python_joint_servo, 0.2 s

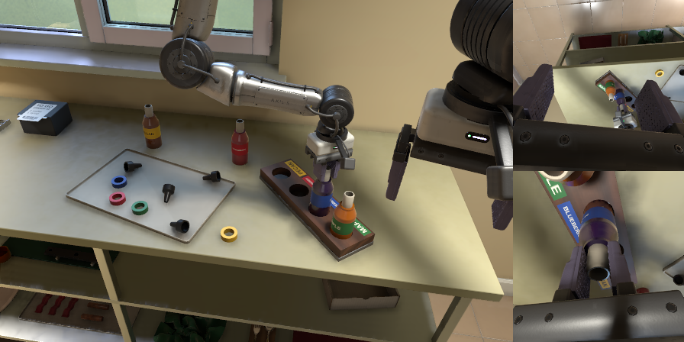R joints 23 11 -108 100 18 -83 -120, 98 36 160, 0 0 -100, 72 -70 0, 24. L joints 54 46 -62 109 67 -98 55, 483 234 457, 0 0 -100, 0 -100 0, 94. Torso joints 691. Base. Camera 849 169 718, -74 -31 -60, -40 92 2
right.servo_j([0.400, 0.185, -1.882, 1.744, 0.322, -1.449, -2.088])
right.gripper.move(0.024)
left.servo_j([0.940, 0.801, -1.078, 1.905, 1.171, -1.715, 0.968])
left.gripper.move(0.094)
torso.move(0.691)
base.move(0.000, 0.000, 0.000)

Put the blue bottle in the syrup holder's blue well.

right.servo_j([0.394, 0.179, -1.886, 1.702, 0.317, -1.415, -2.094])
right.gripper.move(0.018)
